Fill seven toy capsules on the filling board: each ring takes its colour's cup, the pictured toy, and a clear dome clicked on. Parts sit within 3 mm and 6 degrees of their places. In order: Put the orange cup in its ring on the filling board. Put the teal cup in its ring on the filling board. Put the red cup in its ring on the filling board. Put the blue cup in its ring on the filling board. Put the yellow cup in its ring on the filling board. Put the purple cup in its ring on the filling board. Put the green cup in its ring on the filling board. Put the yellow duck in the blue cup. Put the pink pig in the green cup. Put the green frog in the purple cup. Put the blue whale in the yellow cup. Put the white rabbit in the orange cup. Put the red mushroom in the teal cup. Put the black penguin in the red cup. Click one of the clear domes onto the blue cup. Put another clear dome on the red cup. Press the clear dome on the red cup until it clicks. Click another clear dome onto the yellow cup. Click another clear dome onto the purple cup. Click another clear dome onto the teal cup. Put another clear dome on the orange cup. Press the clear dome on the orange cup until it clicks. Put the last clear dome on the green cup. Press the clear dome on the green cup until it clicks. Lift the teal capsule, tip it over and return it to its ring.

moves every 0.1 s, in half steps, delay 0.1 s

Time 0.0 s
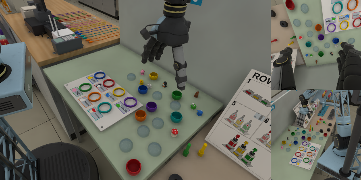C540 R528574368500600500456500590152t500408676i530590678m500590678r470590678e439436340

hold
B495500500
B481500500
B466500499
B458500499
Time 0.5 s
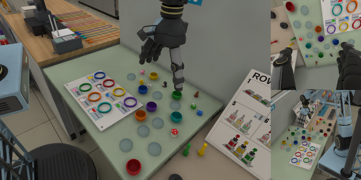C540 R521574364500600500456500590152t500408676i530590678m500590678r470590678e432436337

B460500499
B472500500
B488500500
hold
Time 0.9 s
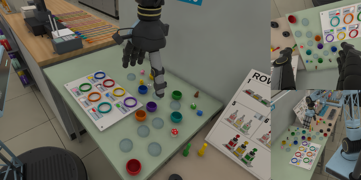C540 R510574359500600500456500590152t500408676i530590678m500590678r470590678e421436331

hold
hold
hold
hold
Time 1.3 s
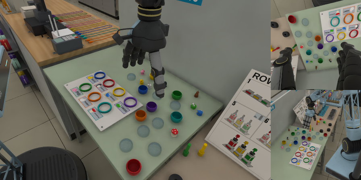C540 R510574359500600500456500590152t500408676i530590678m500590678r470590678e421436331

hold
hold
R498498501500494500500t500502500i500498500m500498500r500498500
R499498503500488500500t500505500i500495500m500495500r500495500
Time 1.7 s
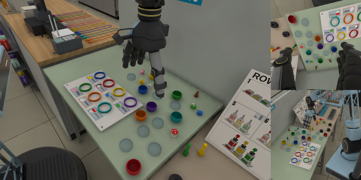C540 R510574359500600500453500588152t500409676i530589678m500589678r470589678e421436331

R499506503503482501500t500508500i500492500m500492500r500492500
R497518505503476501500t500510500i500490500m500490500r500490500
R497534505501472502500t500510499i500490499m500490499r500490499
R496546508501472502500t500509499i500490499m500490499r500490499
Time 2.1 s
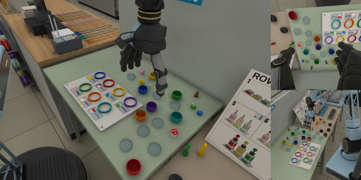C540 R509577360499600501440499580135t500419676i530578678m500578678r470578678e424438329

R498552507502478499500t500507500i500490500m500490500r500490500
R497554503502484499500t500506500i500490500m500490500r500490500
R497554503502486499500t500506500i500489500m500489500r500489500
R499554503500488500500t500507500i500489500m500489500r500489500
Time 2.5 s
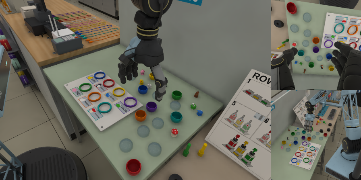C540 R509591361498600502428497570112t500428676i530563678m500563678r470563678e432442327

R499554503500492500500t500508499i500488500m500488500r500488500
R499552503500494500500t500509499i500488500m500488500r500488500
R498552501500494500500t500509500i500488500m500488500r500488500
R500554500t500509500i500489500m500489500r500489500
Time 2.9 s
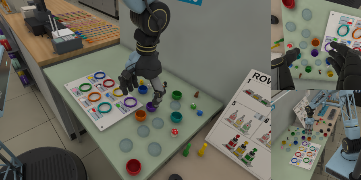C540 R509602361498600502425497566088t500437676i530549678m500549678r470549678e439447327

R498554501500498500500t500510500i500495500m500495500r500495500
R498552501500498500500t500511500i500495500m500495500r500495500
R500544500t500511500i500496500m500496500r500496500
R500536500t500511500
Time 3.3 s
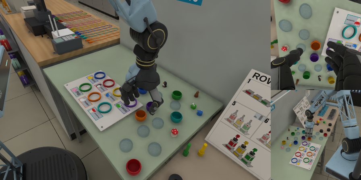C540 R509613361497600502424497565071t500449676i530543678m500543678r470543678e446453327

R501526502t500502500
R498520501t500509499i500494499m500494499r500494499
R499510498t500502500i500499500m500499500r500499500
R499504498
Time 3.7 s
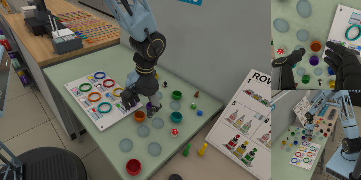C540 R509617361498600502424497565061t500455676i530539678m500539678r470539678e449455328

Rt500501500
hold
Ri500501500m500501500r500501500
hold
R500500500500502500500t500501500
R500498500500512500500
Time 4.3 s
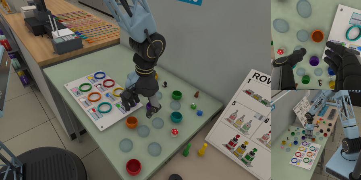C540 R509617361498600502425497566062t500456676i530541678m500541678r470541678e449455328

R500494500500524500500
R497492499500542500500
R497494497500558500500
R497496497500570500500
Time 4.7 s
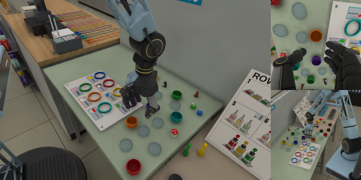C540 R508616361498600502442497582062t500456676i530541678m500541678r470541678e447453332

R497496497500574500500
R496496495500576500500
R496496493500576500500
R496498495500576500500
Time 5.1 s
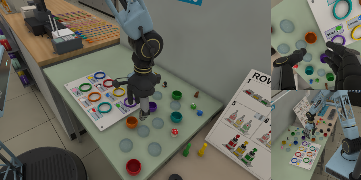C540 R508615360500600503495497600062t500456676i530541678m500541678r470541678e445451339

R494498496500576500500
R494498496500574500500
R496498495500574500500
R496498495498576501500
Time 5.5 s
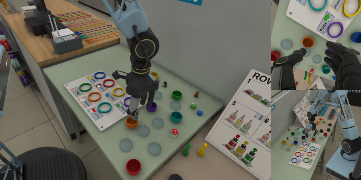C540 R507615359502600503556497583062t500456676i530541678m500541678r470541678e443449346

R496498495498576501500
R494498496500576500500
R494498496500576500500
R496498495499576498500
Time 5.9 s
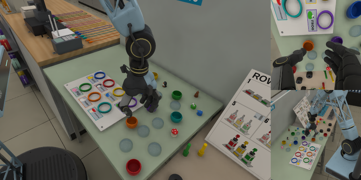C540 R506614358502600502592497538062t500456676i530541678m500541678r470541678e441448354

R497498497497574499500
R496500495500574500500
R496500495500576500500
R496500495500576500500
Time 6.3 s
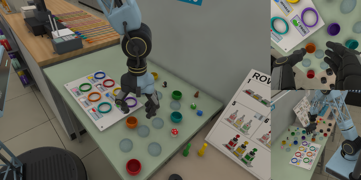C540 R505614357503600500599497489062t500456676i530541678m500541678r470541678e439449363

R495500497500576500500
R494500496500576500500
R496500493498576501500
R496500495498576501500
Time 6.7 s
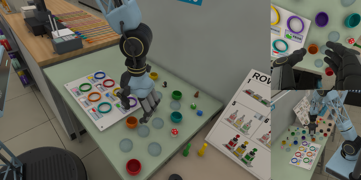C540 R504614356502600498572497431062t500456676i530541678m500541678r470541678e438450372

R497500497500574500500
R496500495500574500500
R496502493500576500500
R496502495499576498500
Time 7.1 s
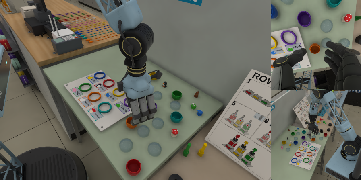C540 R503614355500600498523498403062t500456676i530541678m500541678r470541678e437453380

R496500495497576499500
R496502495498576501500
R496502495500576500500
R496502495500574500500e499522542
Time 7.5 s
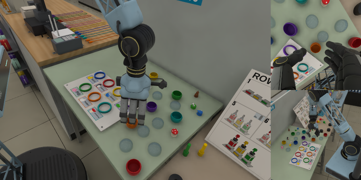C540 R503615354499600497472497404062t500456676i530541678m500541678r470541678e437456389

R496502495500572500500
R497504497500564500500
R498502494500554500500
R499502496500538500500
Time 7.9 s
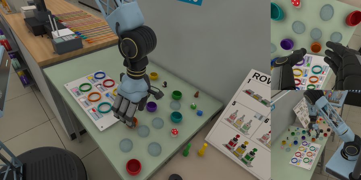C540 R502615352498600498425497434062t500456676i530541678m500541678r470541678e437461396

R498502501500526500500
R497504499500514500500
R499504496500506500500
hold
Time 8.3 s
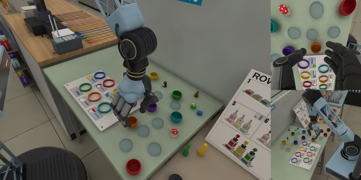C540 R501616352497600499417497444062t500456676i530541678m500541678r470541678e438462398

R500500500
hold
hold
R500520500499500498500
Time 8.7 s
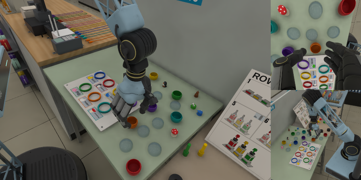C540 R502616352498600499417497444062t500456676i530541678m500541678r470541678e438462398

R500538500501500496500
R498544501503500497500
R498538501
R500528500
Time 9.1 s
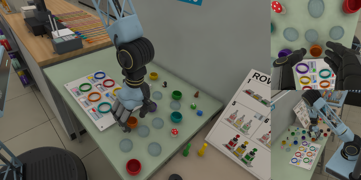C540 R501624352499600500417499444062t500456676i530541678m500541678r470541678e443465396

R500522500
R500514500
R500510500499500498500
R500508500
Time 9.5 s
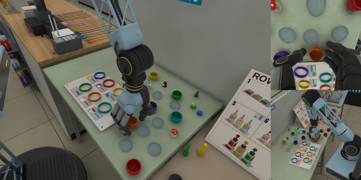C540 R502628352500600500417500444062t500456676i530541678m500541678r470541678e445467396

R498506501
R500504500
hold
hold
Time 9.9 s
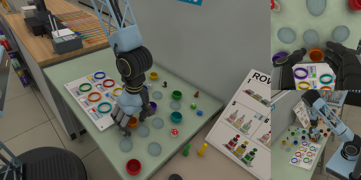C540 R501629352500600500417500444062t500456676i530541678m500541678r470541678e445468395

R500500500
hold
hold
R500502500
R500504500
R500504500
R500504500
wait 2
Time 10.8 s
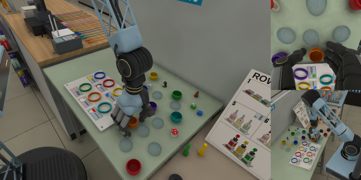C540 R501629352500600500417500444062t500456676i530541678m500541678r470541678e446468395

R500500500499500503500t500503500i500497500m500497500r500497500
R500494500497500505500t500507500i500493500m500493500r500493500
R498490501t500510500i500490500m500490500r500490500
R499490503t500512500i500489500m500489500r500489500
Rt500504500i500499500m500499500r500498500
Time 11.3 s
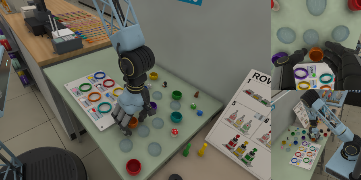C540 R501628353498600499417497444048t500463676i530534678m500534678r470534678e445468397

R500498500t500503499i500499500m500499500r500499500
Rt500506498i500499499m500496498r500499499
Rt500508498i500496499m500493498r500497499
hold
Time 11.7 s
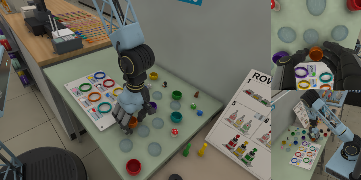C540 R501628353498600499417497444042t500467675i530530677m500533678r470530677e445468398

Rt500507499i500496500m500492499r500497500
Rm500491499r500497500
Rt500507499i500497500r500497500
Rt500508498m500489498r500497499
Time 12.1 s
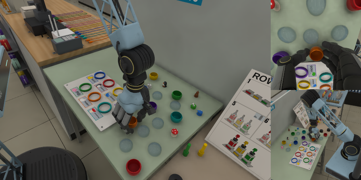C540 R501628353498600499417497444042t500468675i530527677m500533678r470528677e445468398

R500492500i500498500r500497500
R499482503500498500500m500489498
R492466507500490500500
R482454516500478500500
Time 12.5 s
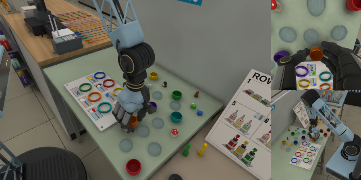C540 R501624353498600499419497441041t500469675i530525677m500533679r470527678e442465397

R463452535500458500500
R441458553498440501500e427444503
R425468566498430501500e420444501
R417478575500426500500
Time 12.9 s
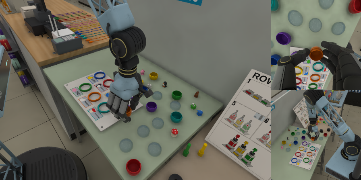C540 R491615362499600497443497418041t500469675i530525677m500533679r470527678e427453397

R414488578501424502500
R414494578499426503500
R414502578499426503500
R417508575501428502500
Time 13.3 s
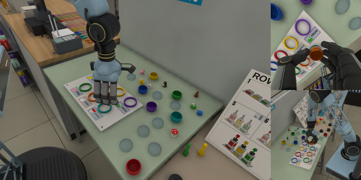C540 R470613381500600496504496400041t500469675i530524677m500533679r470527678e412444394

R429512565503438501500
R443516552501448502500
R461520536501464502500
R476520523501480502500
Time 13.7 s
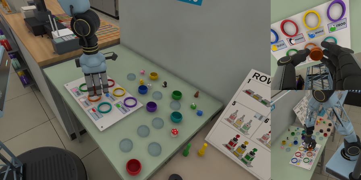C540 R457617392502600496542496409041t500469675i530524677m500533679r470527678e408442394

R489516510
R495510504
hold
R499500498502500499500
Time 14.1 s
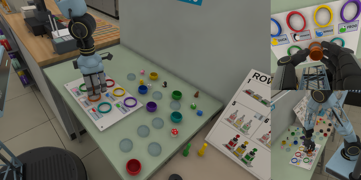C540 R455619394501600497545497411041t500469675i530524677m500533679r470527678e410443395

hold
hold
R503514501
R501528504
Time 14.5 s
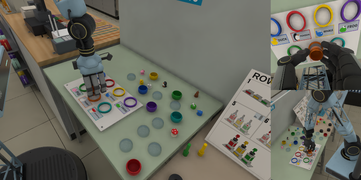C540 R455619394502600497545497411041t500469675i530524677m500533679r470527678e411444394

R501530502
R500522500
R500512500
R500508500
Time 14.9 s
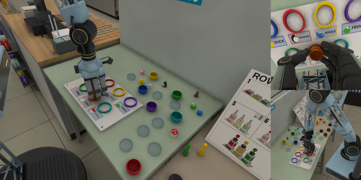C540 R456625394501600497545497411041t500469675i530524677m500533678r470527678e416447396

hold
hold
R500498500
R500492500
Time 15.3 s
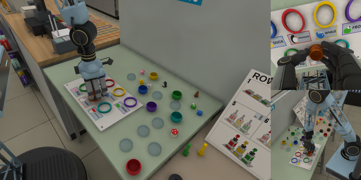C540 R456625394502600497545496411041t500469675i530524677m500533678r470527678e416447396

R497492497
R496496495
R497504497
R500508500
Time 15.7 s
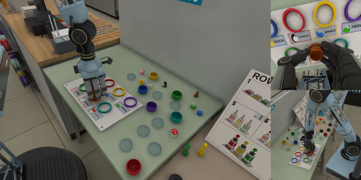C540 R455625393501600497545497411041t500469675i530524677m500533679r470527678e416446395

R500508500m500488497r500497499
R500506500
hold
hold
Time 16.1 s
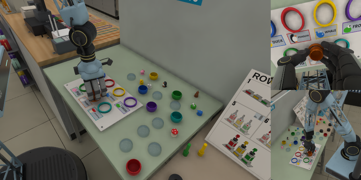C540 R455626393501600497545497411041t500469675i530524677m500533678r470526677e417447395

R500500500
hold
hold
hold
Rt500507499m500490498
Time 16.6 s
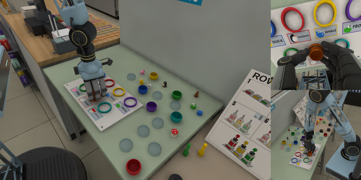C540 R455625393501600497545497411041t500469675i530524677m500533678r470526677e417447395

Rt500503500m500496499r500499500
Rt500499500m500501500r500501500
Ri500501500
Ri500502500m500501500r500501500
